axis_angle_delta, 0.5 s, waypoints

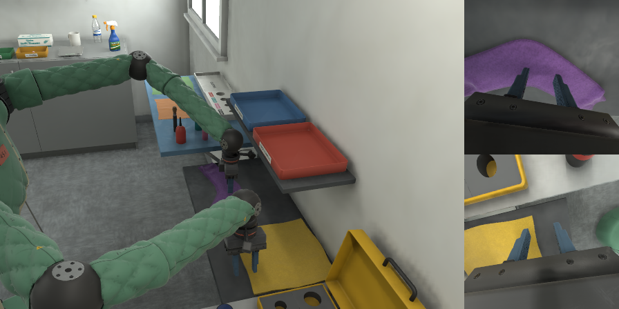R 813 -445 896, 0 -20 -98, -100 0 0, 44. L 894 19 843, 1 1 -100, -20 -98 -1, 46. Base. Camera 542 -1168 1767, 24 81 -53, 96 -27 4

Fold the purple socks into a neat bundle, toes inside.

right position: 0.1 0.1 -0.1
left position: -1.2 -0.5 -2.6; rotation: -0.13 0.15 -0.98 2.9
base: 0.0 0.0 0.0
